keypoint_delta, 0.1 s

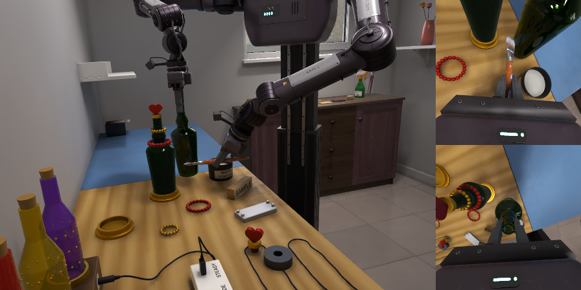R -135 162 1061, 0 100 1, 4 -1 100, 26. L -21 337 993, -56 78 28, 19 -20 96, 10. Base. Camera 429, -2 27 96, 100 6 0

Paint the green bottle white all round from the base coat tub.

R500499501502499522500500470 L501520501498502492502498511 B500500500
